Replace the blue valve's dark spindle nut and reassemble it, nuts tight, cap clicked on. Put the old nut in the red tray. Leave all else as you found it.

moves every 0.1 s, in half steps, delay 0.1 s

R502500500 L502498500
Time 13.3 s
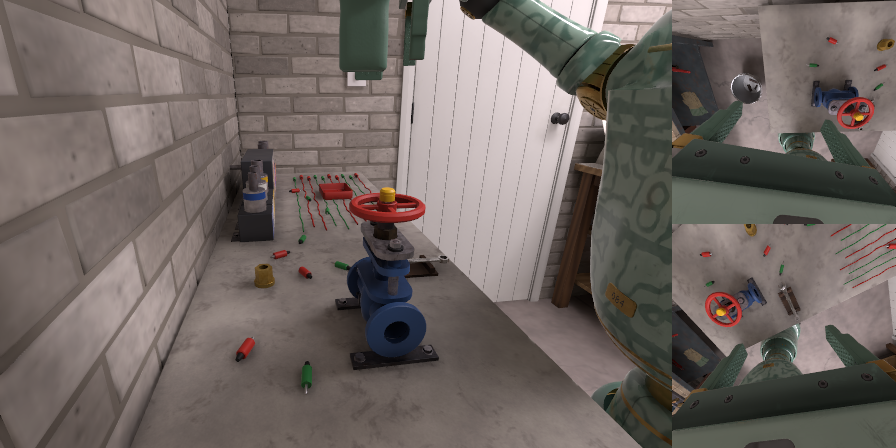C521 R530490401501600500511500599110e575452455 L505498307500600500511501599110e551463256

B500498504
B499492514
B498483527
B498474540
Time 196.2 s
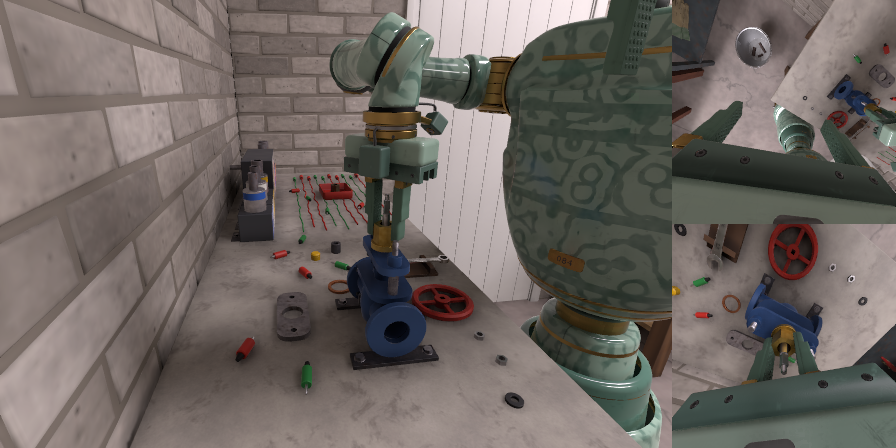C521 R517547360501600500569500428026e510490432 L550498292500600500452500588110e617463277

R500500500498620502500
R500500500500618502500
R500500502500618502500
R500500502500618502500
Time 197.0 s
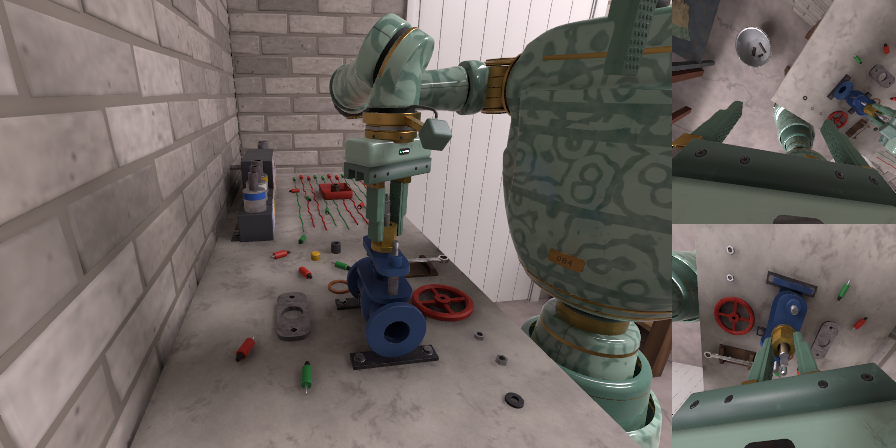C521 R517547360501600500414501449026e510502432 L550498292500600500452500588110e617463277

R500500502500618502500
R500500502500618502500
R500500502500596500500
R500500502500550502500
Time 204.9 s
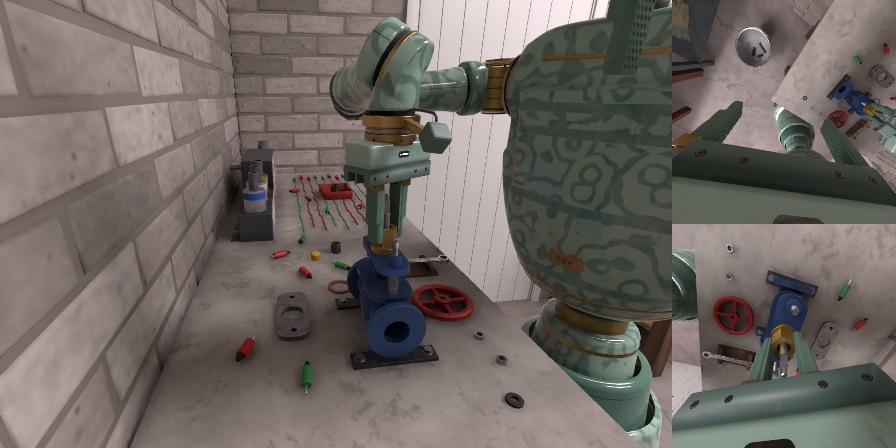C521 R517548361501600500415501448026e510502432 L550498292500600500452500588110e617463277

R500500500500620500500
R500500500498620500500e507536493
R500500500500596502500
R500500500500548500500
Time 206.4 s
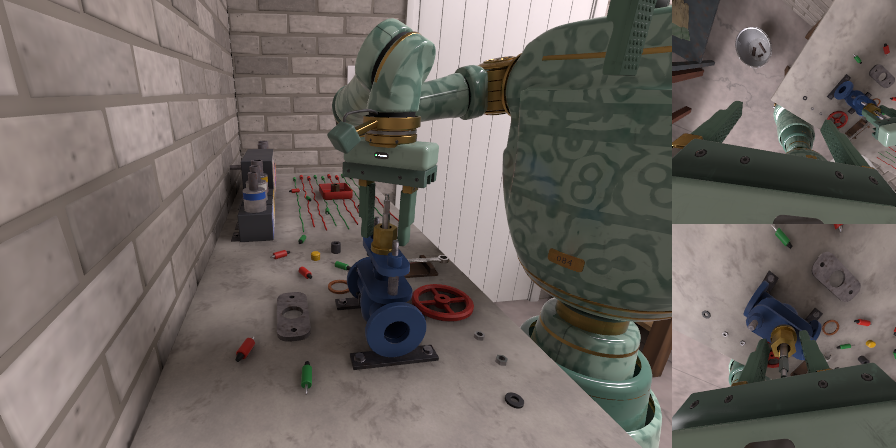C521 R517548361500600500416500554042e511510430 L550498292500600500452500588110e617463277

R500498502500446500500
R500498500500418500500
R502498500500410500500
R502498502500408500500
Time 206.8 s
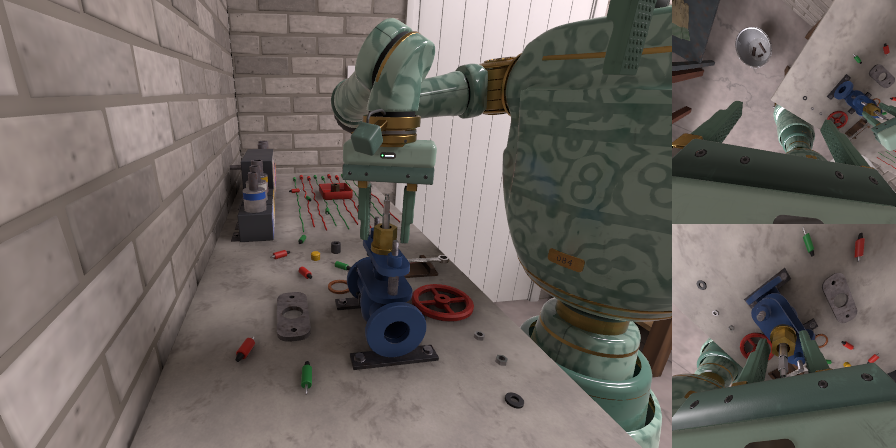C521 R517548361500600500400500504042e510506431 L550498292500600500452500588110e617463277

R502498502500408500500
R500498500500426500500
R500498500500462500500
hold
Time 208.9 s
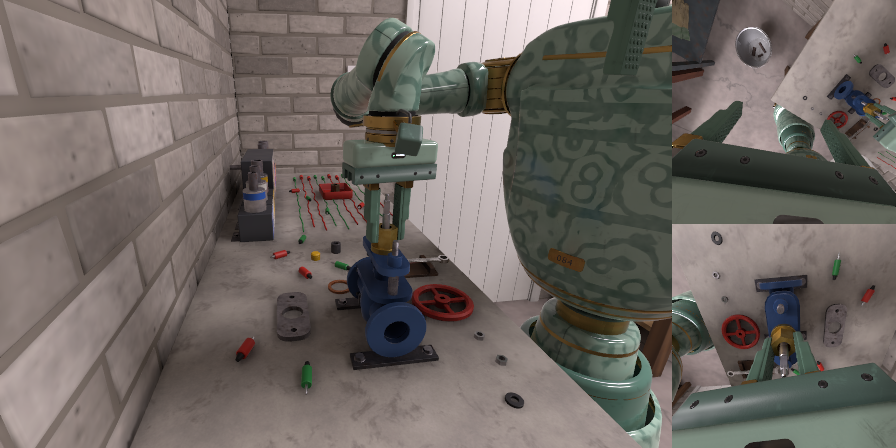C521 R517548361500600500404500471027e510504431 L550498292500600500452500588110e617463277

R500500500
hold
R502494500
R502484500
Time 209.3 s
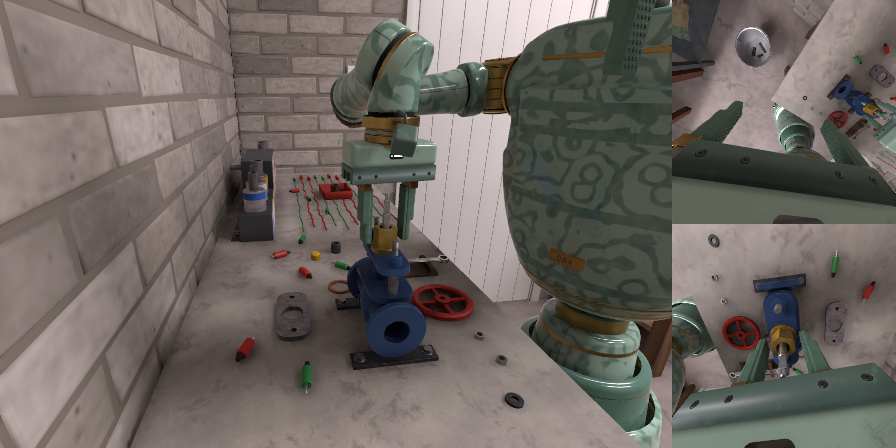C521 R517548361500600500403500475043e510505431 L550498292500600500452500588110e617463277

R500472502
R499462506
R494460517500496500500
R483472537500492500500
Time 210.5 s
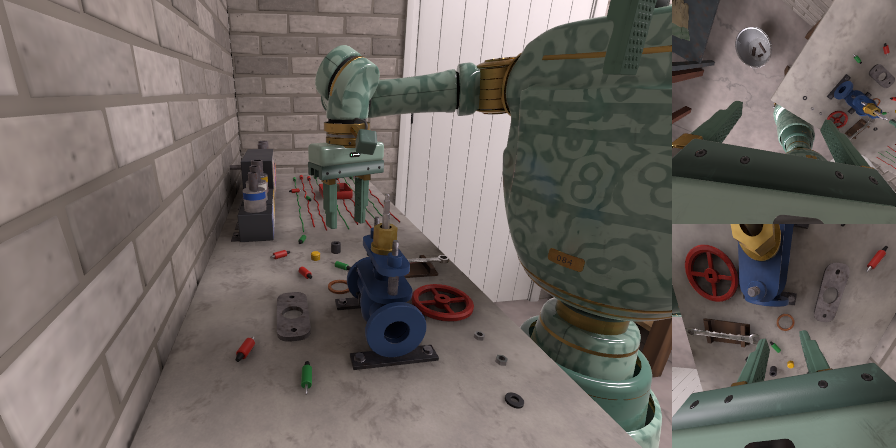C521 R504554387500600500414500449043e509505458 L550498292500600500452500588110e617463277

R492590513500482500500
R497578507500488502500
R499560504500494502500
R500538502
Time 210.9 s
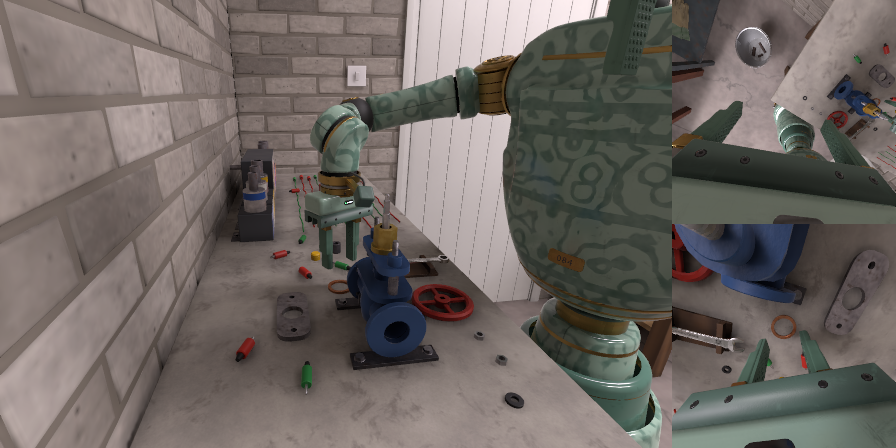C521 R502575390500600501421500438043e512516461 L550498292500600500452500588110e617463277

R502520500
R502508500
hold
hold
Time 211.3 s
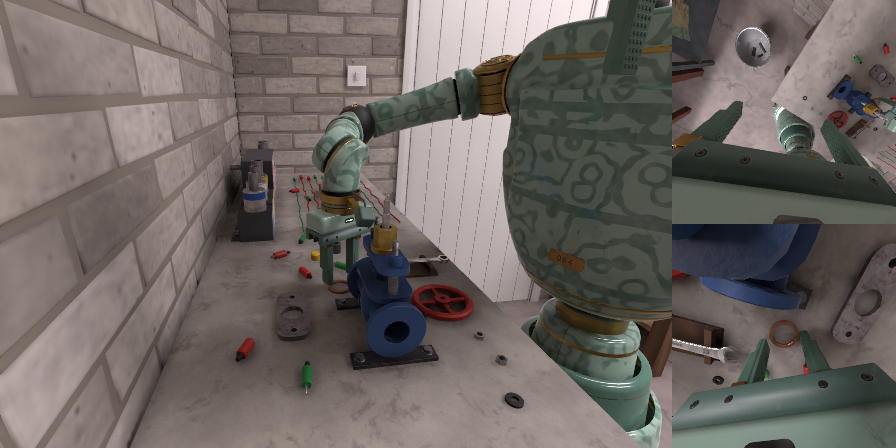C521 R502580390500600501422500438043e512518461 L550498292500600500452501588110e617462277

hold
R500498500
hold
hold
R500498500500500500513
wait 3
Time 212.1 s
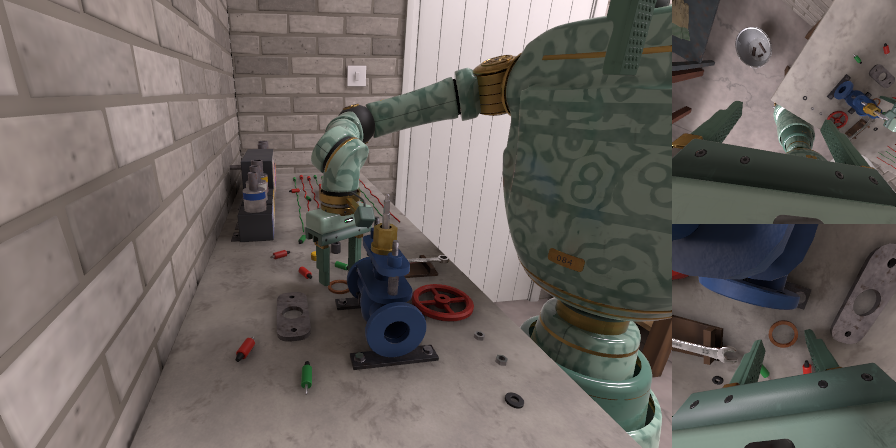C521 R502579390500600500422500438056e512517461 L550498292500600500452501588110e617463277

R502500502
R502504502498510500500
R500508500498520500500
R500514500500526500500
R502516500500526500500
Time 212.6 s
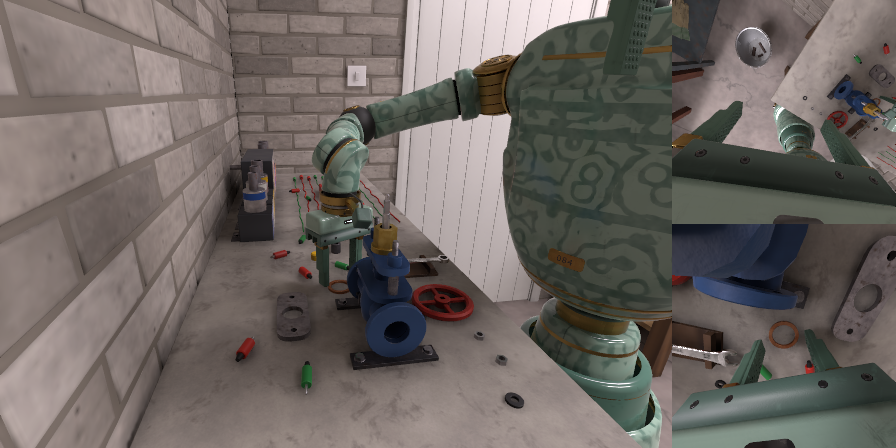C521 R502581390500600500416500446056e513519461 L550498292500600500452501588110e617463277

R502514500500516500500
R500510500
R500506500
hold
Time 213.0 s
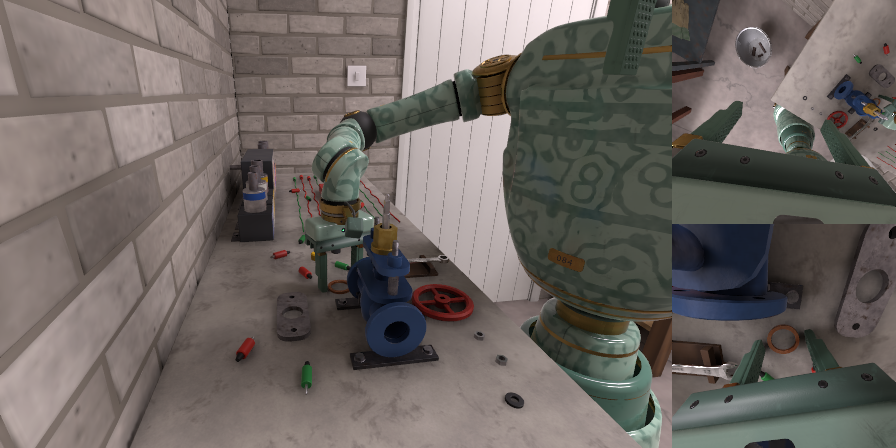C521 R502584390500600500411500455056e513521461 L550498292500600500452501588110e617463277

hold
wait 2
R502500500500500500475
hold
hold
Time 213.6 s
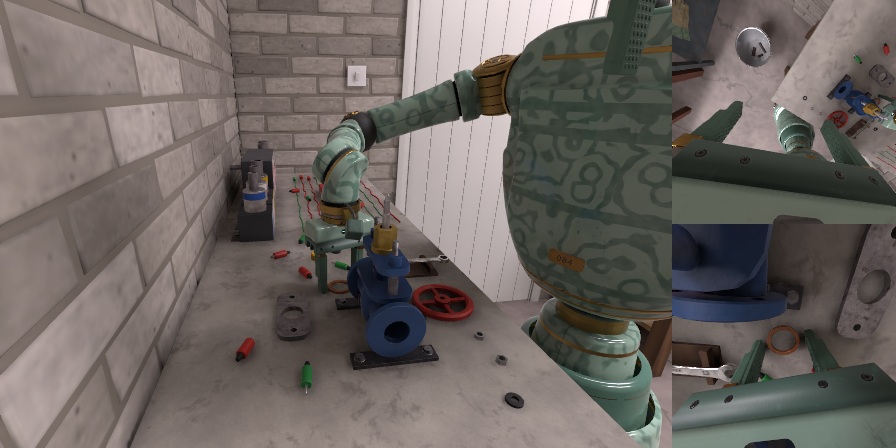C521 R502584390500600500411500454042e513521461 L550498292500600500452501588110e617463277

hold
R500494502
R500482502
R502464500500494500500
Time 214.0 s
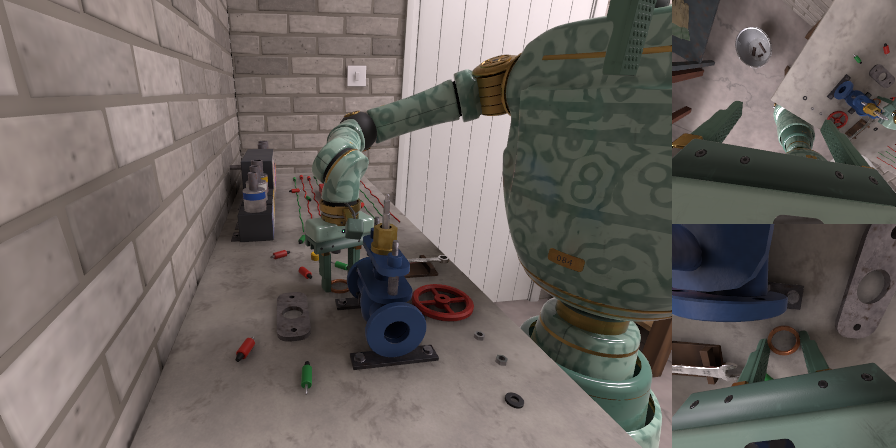C521 R502583390500600500411500454042e513521461 L550498292500600500452501588110e617463277

R502444500500482500500
R502430500500462500500
R504422497500436500500
R503418495502416500500
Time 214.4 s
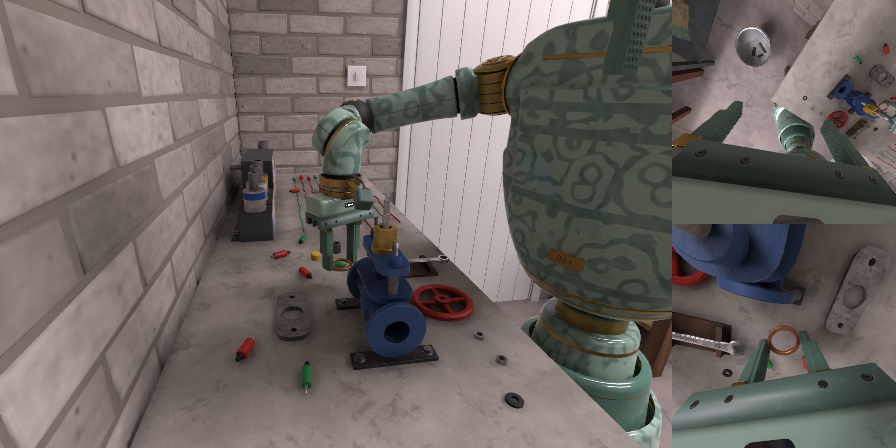C521 R502568390500600500428499431042e511512462 L550498292500600500452501588110e617463277

R505418493502406500500
R507418491500400500500
R508418489500398500500
R510420484500398500500
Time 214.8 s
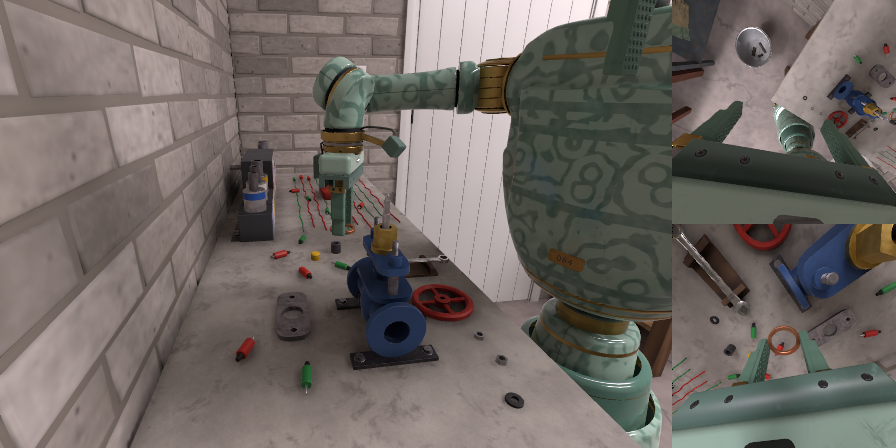C521 R503553388500600500484500401042e509501460 L550498292500600500452501588110e617463277

R513422478500398500500
R516424471500398500500
R519430465500398502500
R522436456500398502500
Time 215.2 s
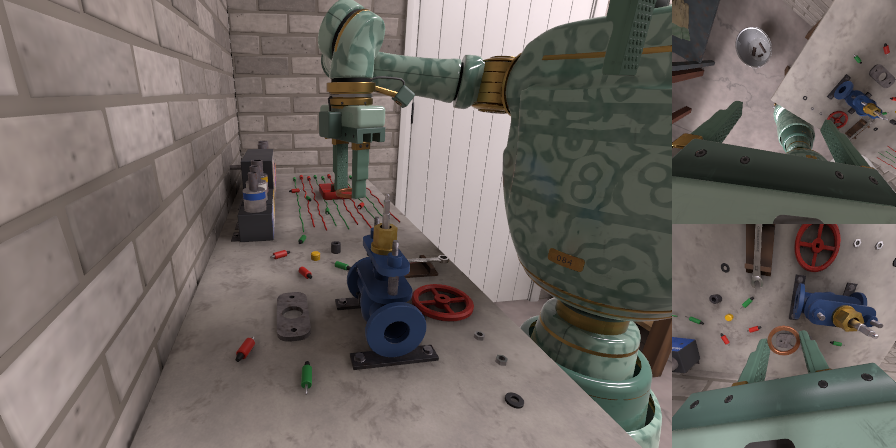C521 R506536382500600500557500418042e509487456 L550498292500600500452501588110e617463277

R526446447502398500500
R531460439502400500500
R535478434500406500500
R533496436498422500500
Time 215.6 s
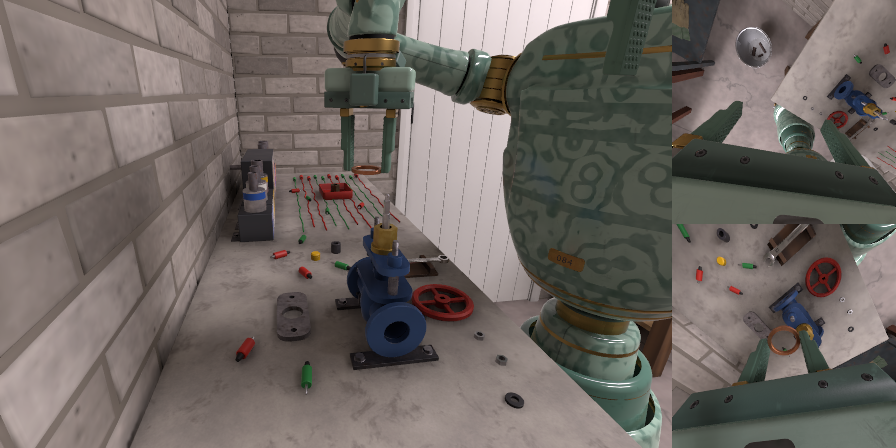C521 R512526370500600501598500480042e511477444 L550498292500600500452501588110e617462277

R526518447498448500500
R517538465500470500500
R508556485
R504558497
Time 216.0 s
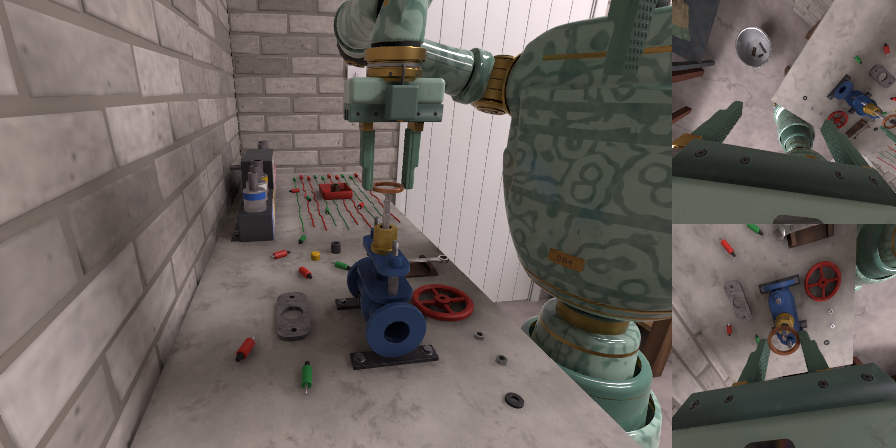C521 R517533360500600501599500515042e512478432 L550498292500600500452501588110e617462277

R502544502498500500500
R500526502
hold
hold
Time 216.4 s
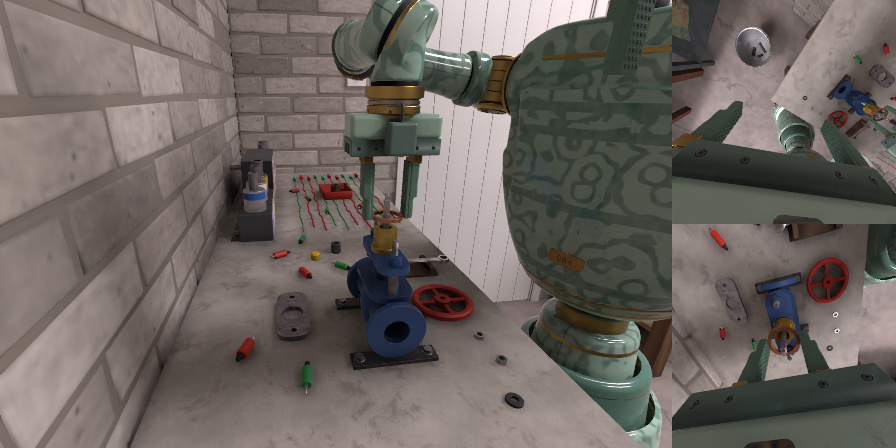C521 R517540360500600500599500515042e511482432 L550498292500600500452501588110e617463277

hold
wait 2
R500508500
R500516500
R500518500
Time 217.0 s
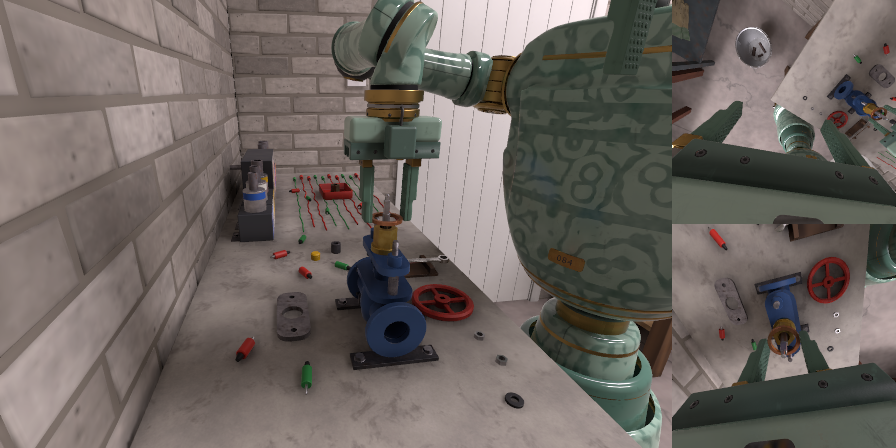C521 R517542360500600500599500515042e511484432 L550498292500600500452500588110e617463277

R502514500
hold
hold
R500500502
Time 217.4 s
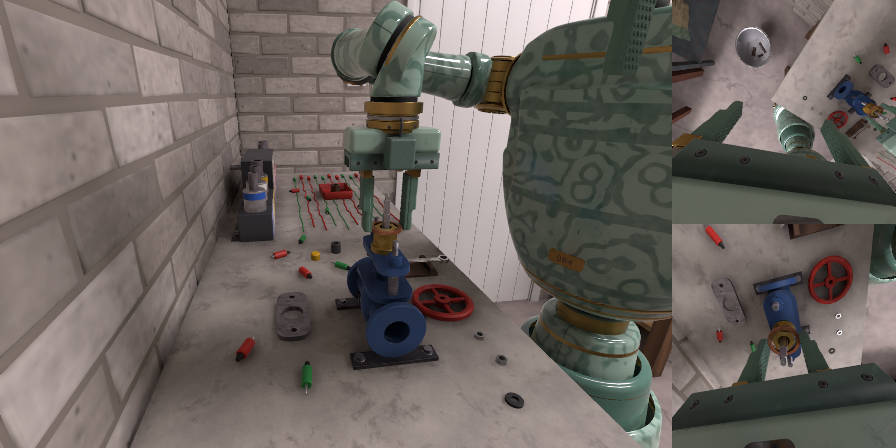C521 R517544360500600500599500515042e511485432 L550498292500600500452500588110e617463277

hold
hold
hold
R502510500
R500522500
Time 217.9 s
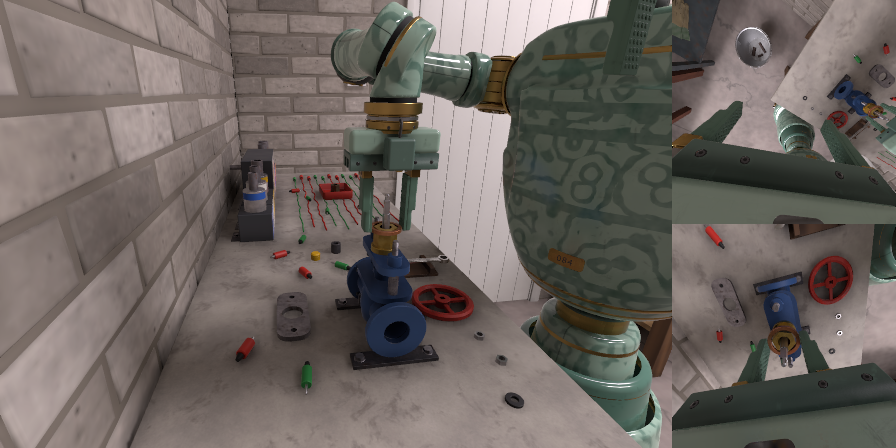C521 R517545360500600500599500515042e510485432 L550498292500600500452500588110e617462277

R500526500
R500522500
R502514502
hold
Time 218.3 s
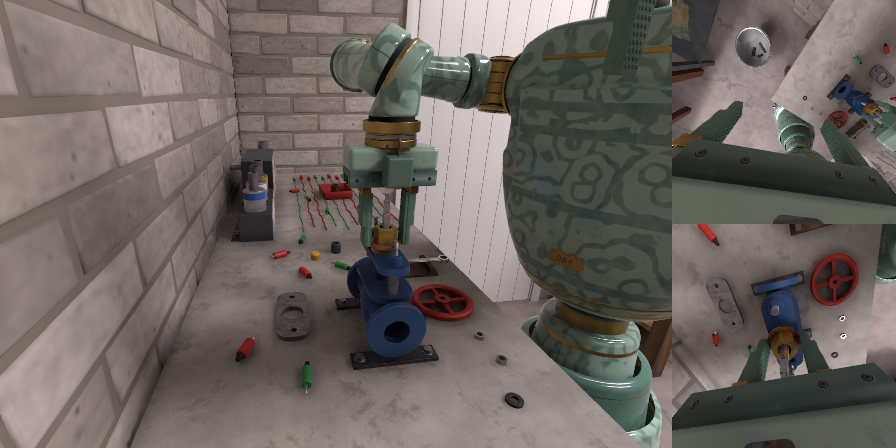C521 R517550360500600500599500515042e510488432 L550498292500600500452501588110e617463277

hold
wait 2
R500502500500500500524
hold
hold
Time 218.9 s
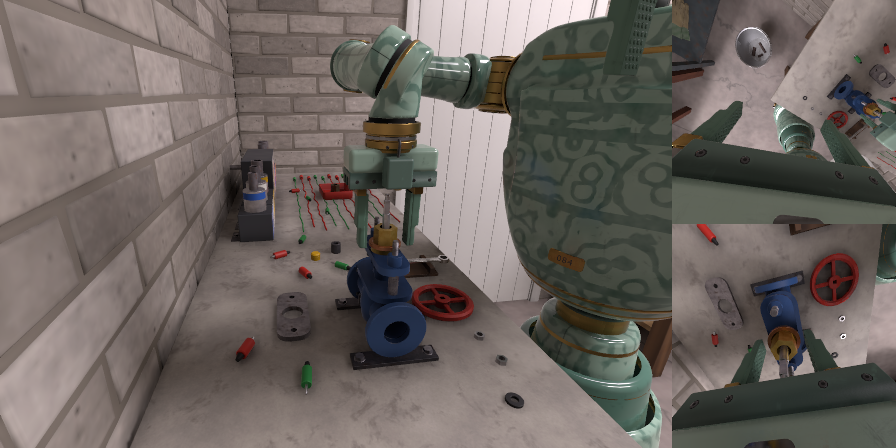C521 R517550360500600500599500515066e510488432 L550498292500600500452500588110e617463277

R502498502
R502492502
R500482502
R498464500
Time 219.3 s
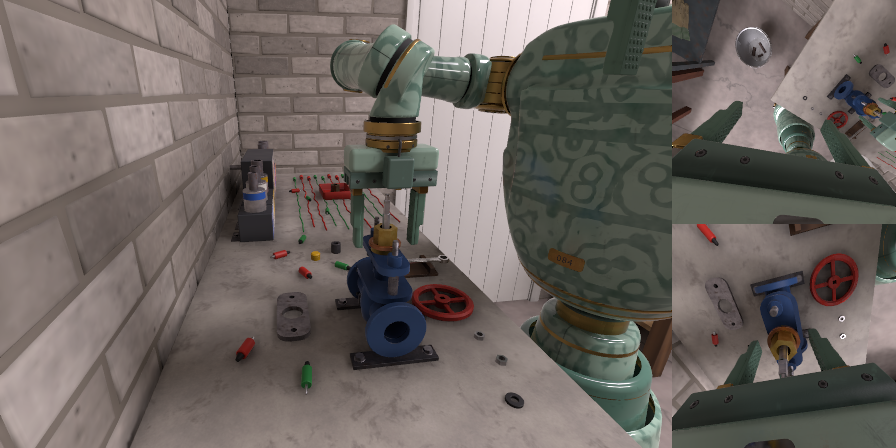C521 R517548360500600500599500515066e510487432 L550498292500600500452500588110e617463277

R498442500
R490428503
R475424508
R455442513
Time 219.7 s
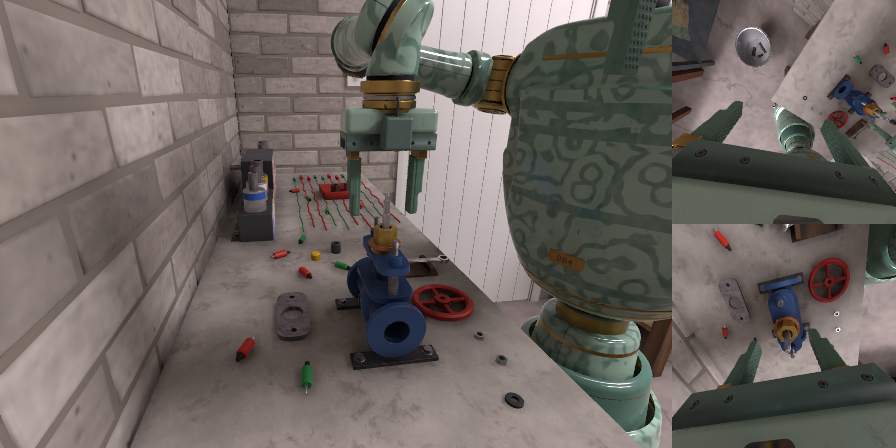C521 R515536361500600500599500515066e511481433 L550498292500600500452500588110e617462277

R436470516
R422502520
R416526521
R420552520
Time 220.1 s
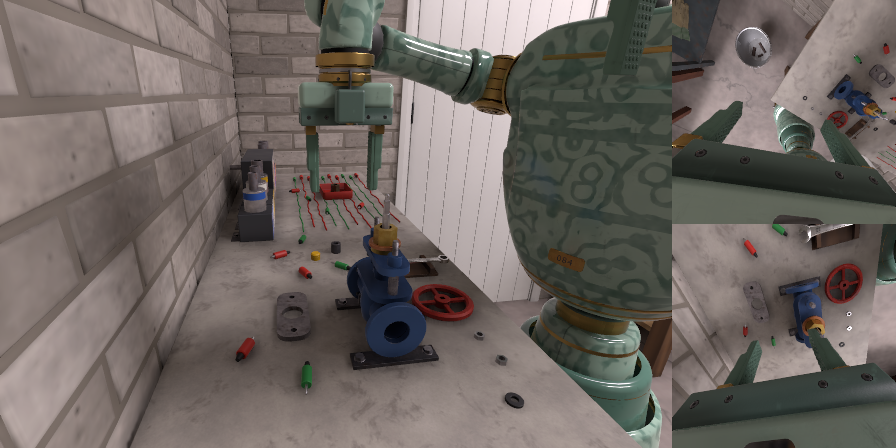C521 R498533365501600500599499515066e511478436 L550498292500600500452501588110e617463277

R434574516
R449590512
R463598508
R474602504
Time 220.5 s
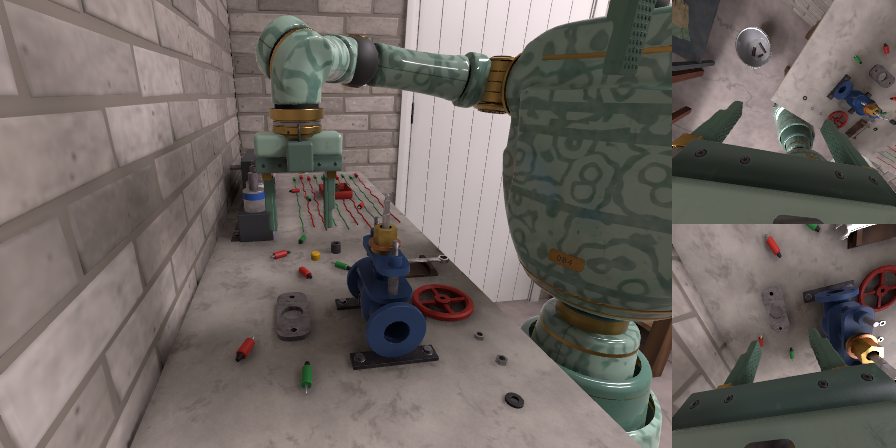C521 R486552368501600500599499515066e509489435 L550498292500600500452501588110e617463277

R484606502
R492598501
R496586501
R500566500498498500500
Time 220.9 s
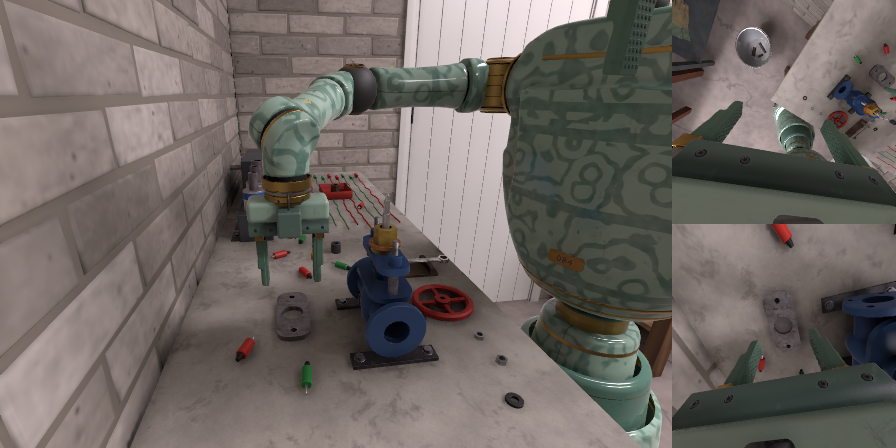C521 R483571368501600501599499515066e509498434 L550498292500600500452501588110e617463277

R502542500
R500522500
hold
hold
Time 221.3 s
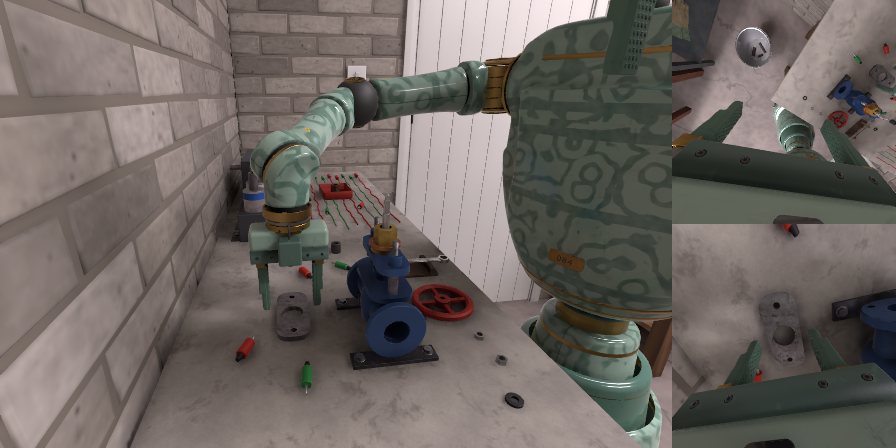C521 R483579368501600500599499516066e510504432 L550498292500600500452501588110e617462277

hold
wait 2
R502510502
R502520502
R500522500
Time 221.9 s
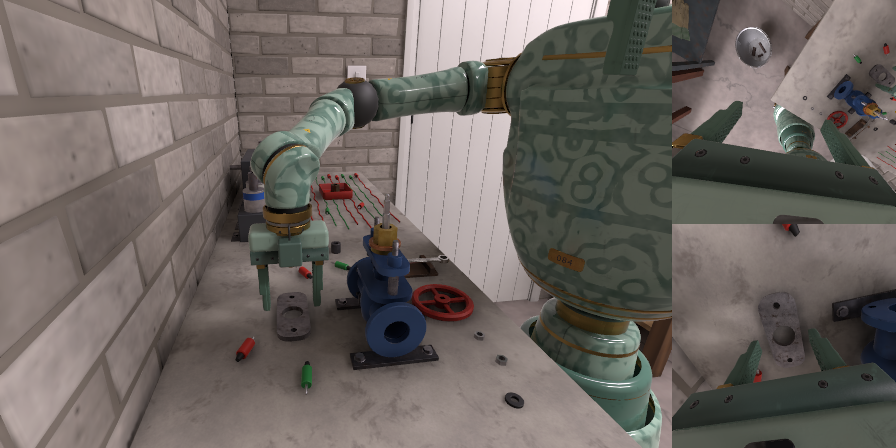C521 R484581368501600500599499516066e510506432 L550498292500600500452500588110e617463277

R500518500
hold
R502502500
R500500500
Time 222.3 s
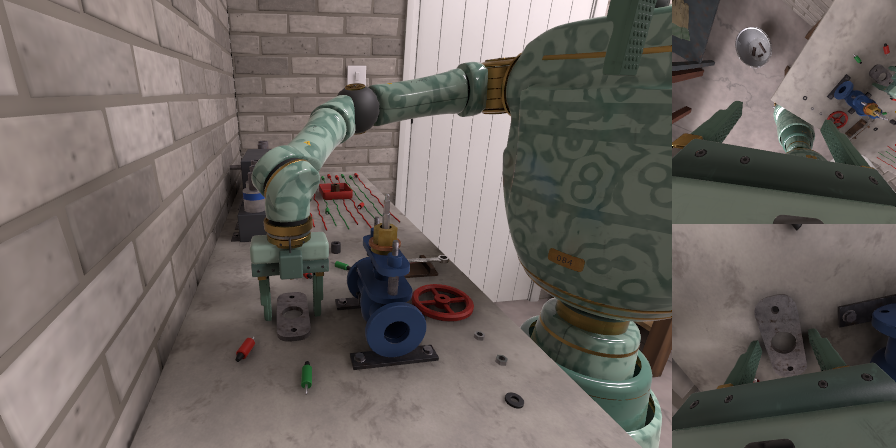C521 R483584368501600500599499516066e510507432 L550498292500600500452501588110e617463277

hold
hold
hold
R502498500500500502472
hold
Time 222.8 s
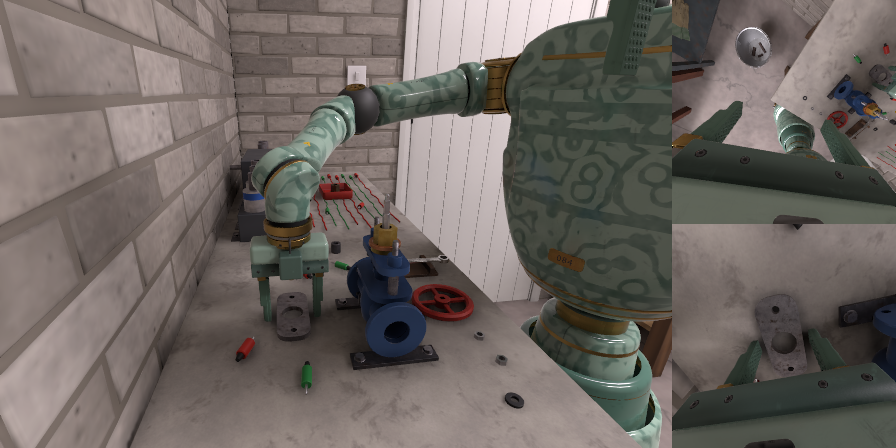C521 R483585368501600500599499516066e510507432 L550498292500600500452501588110e617463277

R500498502
hold
R500492502e498504502
R500482500
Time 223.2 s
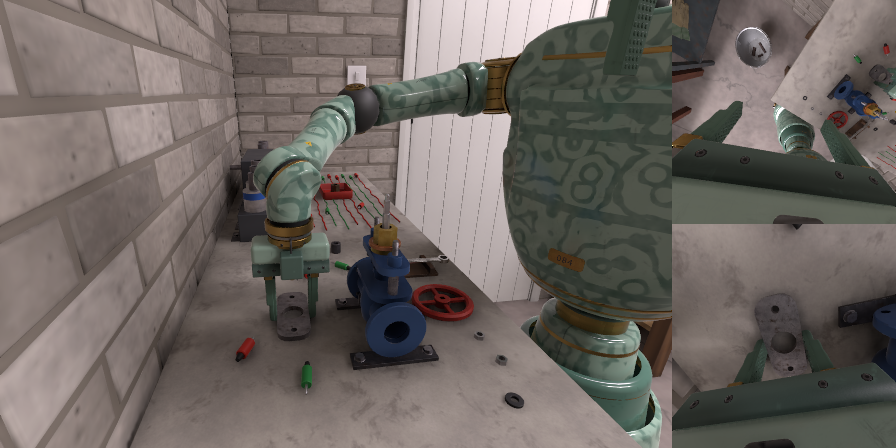C521 R483584368500600500599500516049e510507432 L550498292500600500452500588110e617463277

R502460500
R502436502
R506414501
R510398499
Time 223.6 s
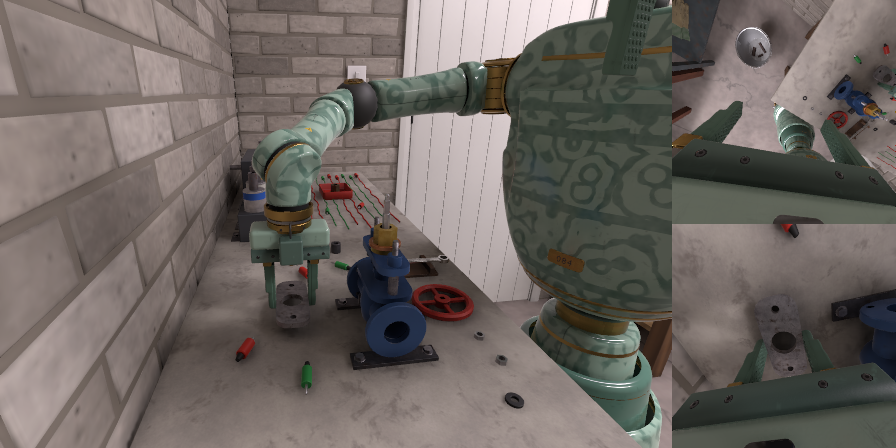C521 R483575368499600500599501516049e509501434 L550498292500600500452501588110e617463277

R514392498
R518390497
R528390496
R535394493
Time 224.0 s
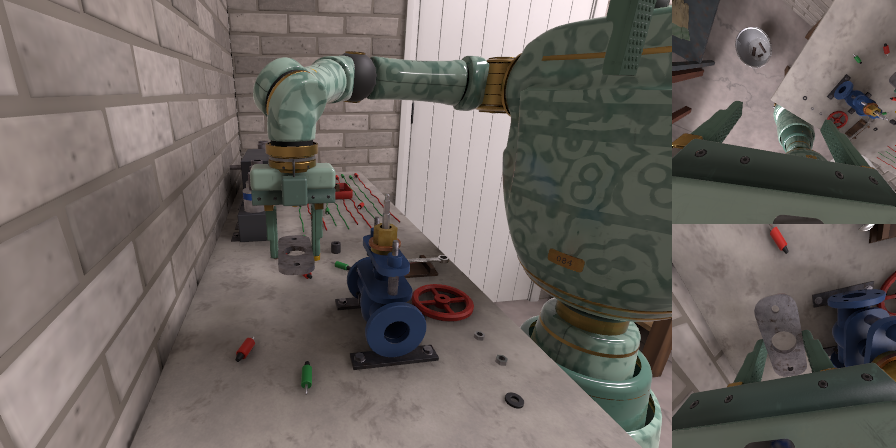C521 R486555368499600500599501516049e509491436 L550498292500600500452501588110e617463277

R549402489
R565410486
R578428482
R592452478502500498500
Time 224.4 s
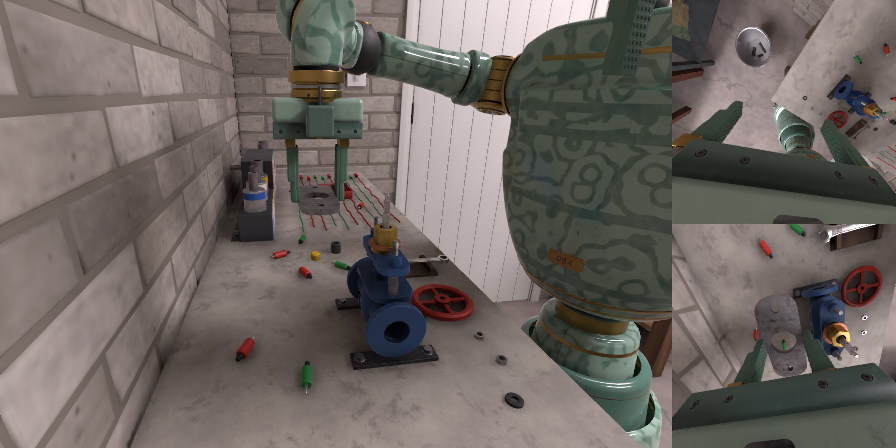C521 R496533365499600500599501516049e511478437 L550498292500600500452501588110e617463277

R590478478
R576500482
R553520488
R526542496
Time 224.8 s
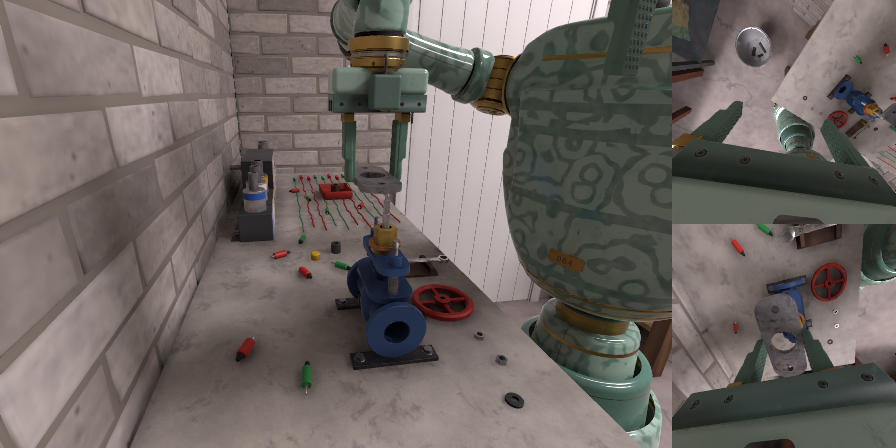C521 R514528361500600500599500516049e512475433 L550498292500600500452500588110e617463277

R508548499
R502536500
R502520502
R502506502
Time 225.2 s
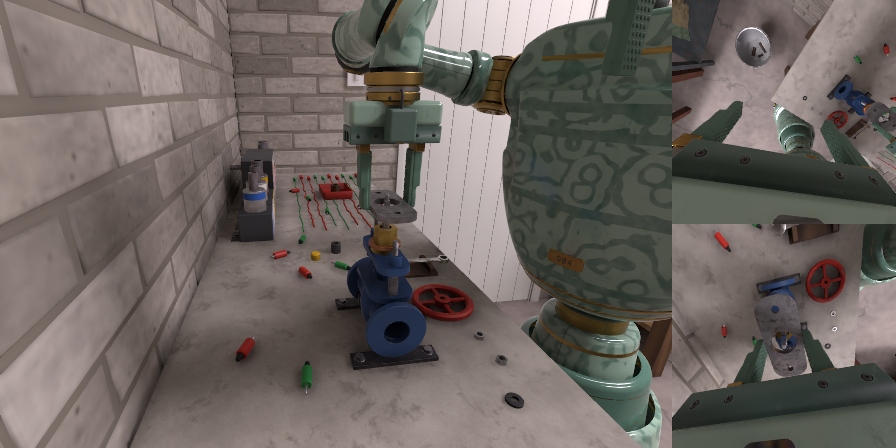C521 R517537360500600500599500516049e511480432 L550498292500600500452501588110e617463277

hold
hold
hold
hold
R500510500
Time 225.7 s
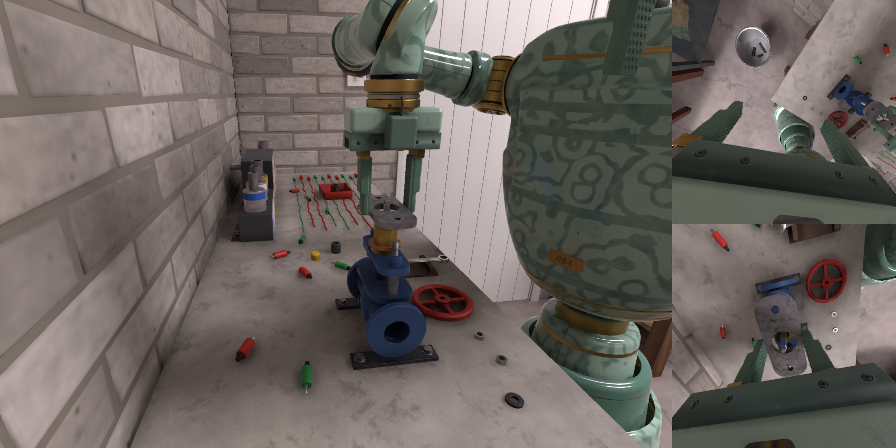C521 R517538360500600500599500516049e511481432 L550498292500600500452500588110e617463277

R500524500
R500528500
R502524500
R502512500
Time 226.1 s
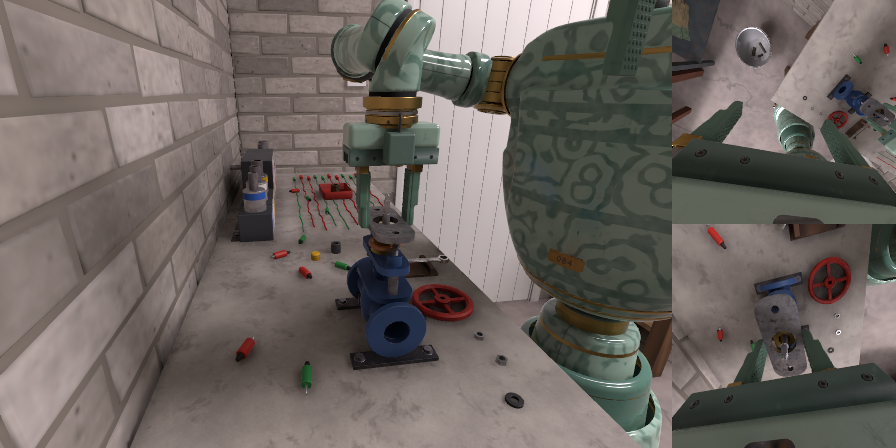C521 R517543360500600500599500516049e511483432 L550498292500600500452501588110e617463277

hold
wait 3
R502506502
R502514500
R500516500
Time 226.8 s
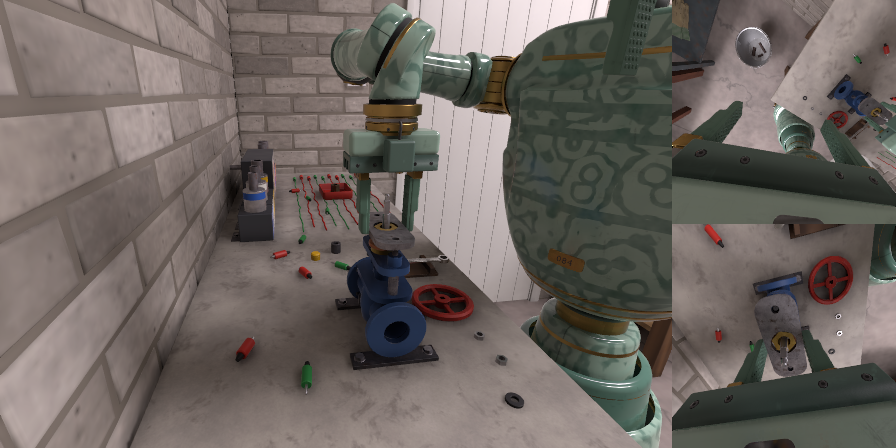C521 R517546360500600500599500516049e510486432 L550498292500600500452500588110e617463277

R500512500
R500506500
hold
hold
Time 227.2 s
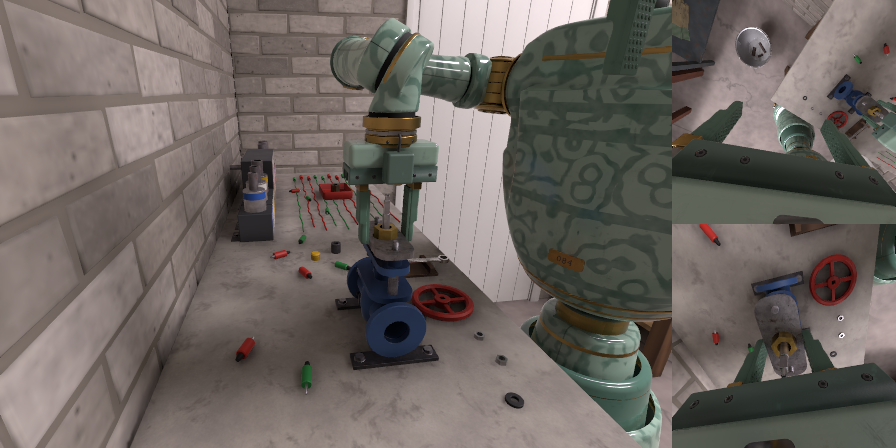C521 R517548360500600500599500516049e510487432 L550497292500600500452501588110e617463277

hold
hold
R500502500500500500517
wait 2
R502498502
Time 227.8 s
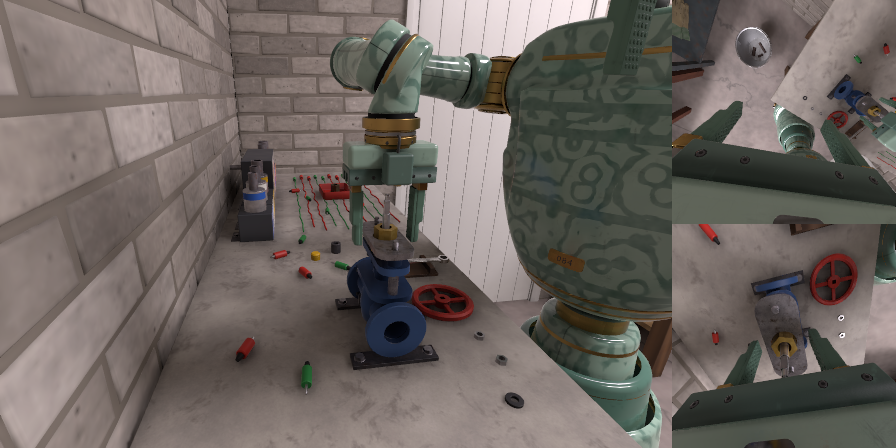C521 R517548360500600500599500516066e510487432 L550498292500600500452500588110e617463277

R502492502
R502482502
R501474510
R502470526e497490523
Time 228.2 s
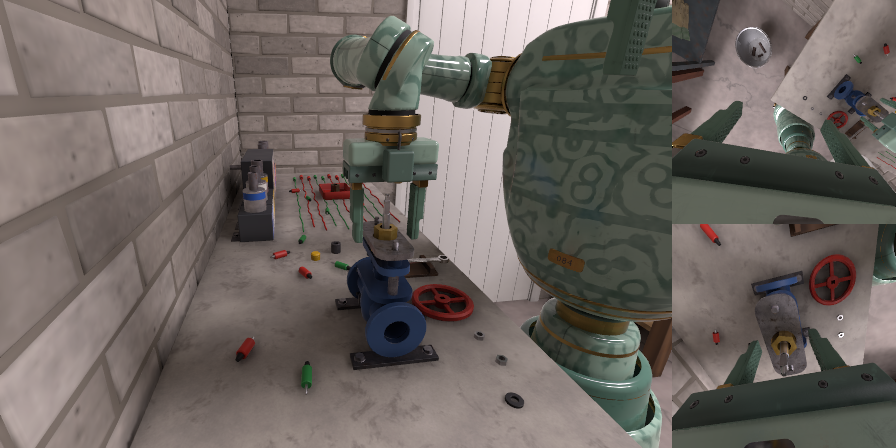C521 R517547360500600500599499516066e510486432 L550498292500600500452500588110e617463277

R504476552
R506488580
R507496598
R508502606
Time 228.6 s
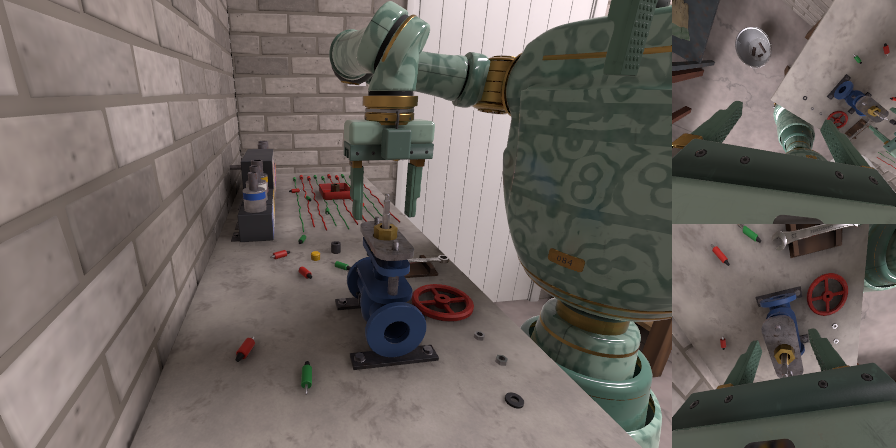C521 R517542373500600500599500516066e509484448 L550498292500600500452500588110e617463277

R509508610
R507516610
R506526608
R508536604
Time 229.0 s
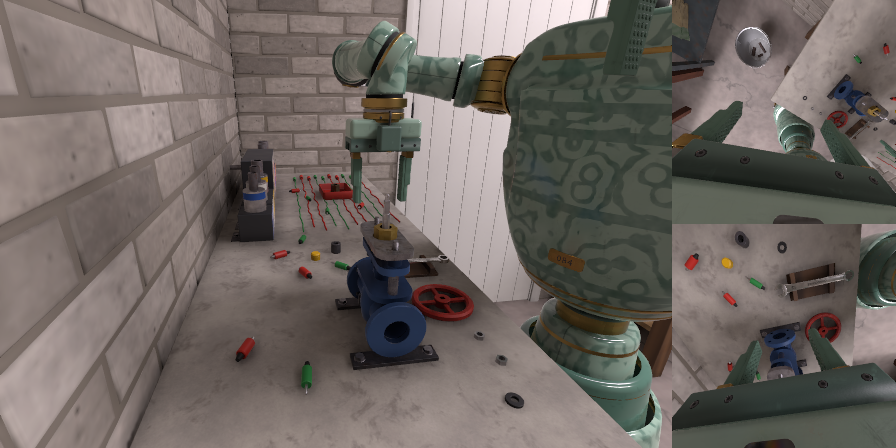C521 R518544394500600499599500516066e511486466 L550498292500600500452500588110e617463277

R506548596
R505562588
R505576574
R505588558
